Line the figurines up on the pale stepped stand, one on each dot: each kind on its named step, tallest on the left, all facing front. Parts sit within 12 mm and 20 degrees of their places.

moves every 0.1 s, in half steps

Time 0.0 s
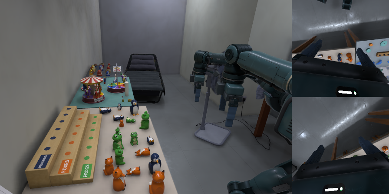C522 R571593488500600500482500402110e632551529 L573575398499600500482500402110e597533328

hold
R500494500 L500494500
R500482500e500482500 L500482500e500482500
R500464500e500464500 L500464500e500464500
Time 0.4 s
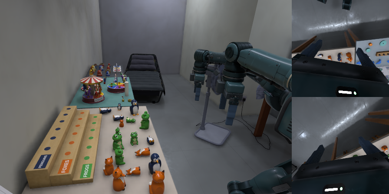C522 R571591488500600500482500402110e632550529 L573573398499600500482500402110e597532328

R500450500e500452500 L500450500e500452500
R500446500e500452498 L500446500e500452502
R500450500e500454498 L500450500e500454502
R500456500e500456500 L500456500e500458500
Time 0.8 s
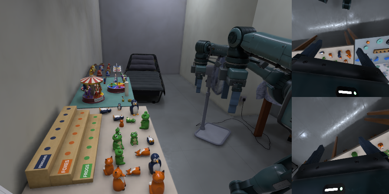C522 R571580488500600500482500402110e632540529 L573562398499600500482499402110e597522328

R500460500e500458500 L500460500e500458500
R500466500e500462502 L500468500e500460498
R500482500e500474502 L500482500e498472498
L500496500
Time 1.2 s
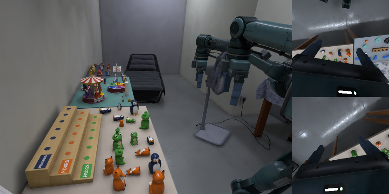C522 R571574488500600501482500402110e632532529 L573556398499600500482499402110e597515328

hold
hold
hold
hold
B502498501
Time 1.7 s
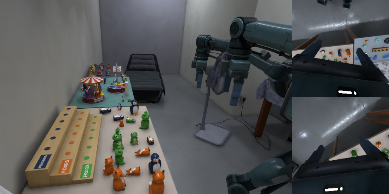C522 R571574488500600500482500402110e632532529 L573557398499600500482500402110e597515328

B507495504
B515490507
B522486511
B528481514
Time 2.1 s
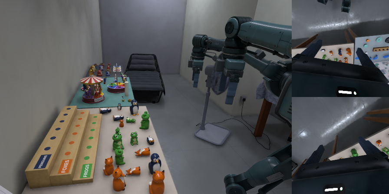C522 R565574490499600501483500401110e625532533 L569557401499600500484500401110e594515331

B533477517
B539474519
B543471521
B547469523
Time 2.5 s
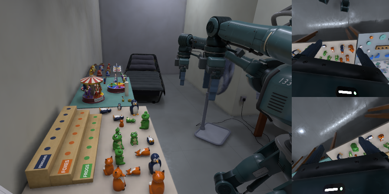C522 R548574497500600500489500401110e606532542 L556557408499600500489500401110e585515339

B552466526
B555464528
B556463528
B557462528
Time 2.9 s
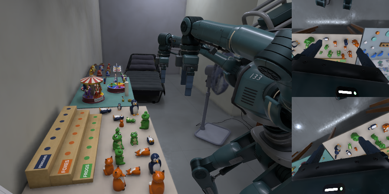C522 R522575505500600500496500400110e576532555 L537557417499600500497500400110e571515351

B558462529
B557462528
B556463528
B554464527
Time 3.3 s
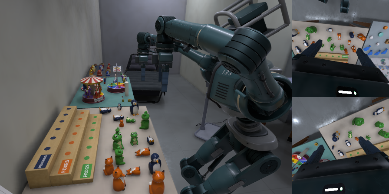C522 R494574511500600500505500400110e543532565 L516557425499600499505500400110e555515362

B551467525
B548469524
B544471522
B538474519
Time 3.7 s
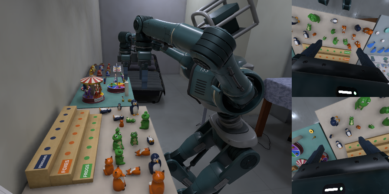C522 R469575515500600500512500401110e515532572 L498557430500600499512499401110e542515370

B533477517
B527481514
B521486511
B514490507
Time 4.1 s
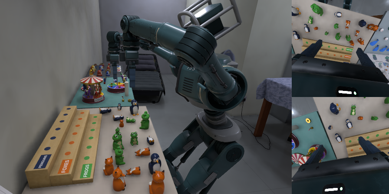C522 R455575516500600500516500401110e498532575 L487557433500600499516499401110e533515374

B507495504
hold
hold
hold
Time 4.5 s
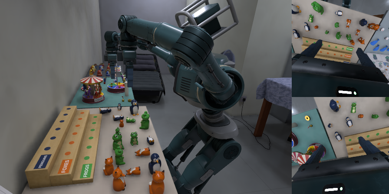C522 R453574516499600500517500401110e496532576 L486557433499600499517500401110e532515375

hold
hold
L498504500502492500460
L494508499502480500460
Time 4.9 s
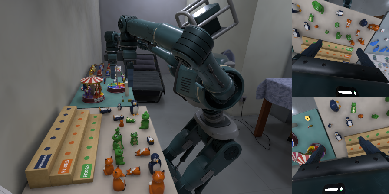C522 R453574516499600500517500401110e496532576 L485557433499600500521500402105e532515375

L486522499506458499460
L480534500508436500460
L476546497511422498468e502506492
L476552499511416498500e503504493
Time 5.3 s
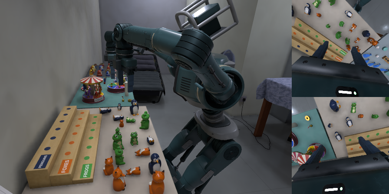C522 R453574516499600500517500401110e496532576 L481563433499600505556505417073e532516374

L476560499513416496500e500510492
L476568499513416494500e496516491
L474580499514416492500e491520492
L476588499512420490500e487522493
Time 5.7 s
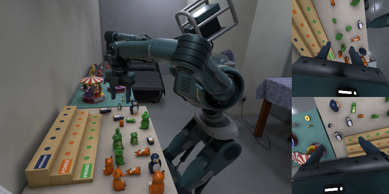C522 R453574516499600500517500401110e496532576 L475580433497599514596507472059e531519372

L480598498512428490500e483528495
L482604499510438490500e480532496
L486608499507452493500e476536499
L490604500505466495500e476536499
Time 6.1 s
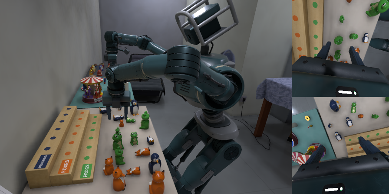C522 R453574516499600500517500401110e496533576 L472602432496598519599501513059e526525372

L496586501505480497500e477530504
L498566500502490498500e483524503
L500540500
L500520500
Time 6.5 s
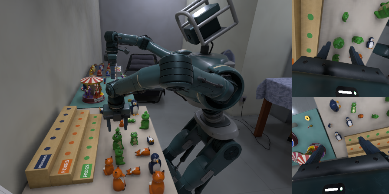C522 R453574516499600500517500401110e496532576 L471614432496598521598500520059e523531372

hold
hold
hold
L498510500
L498524500e493522497
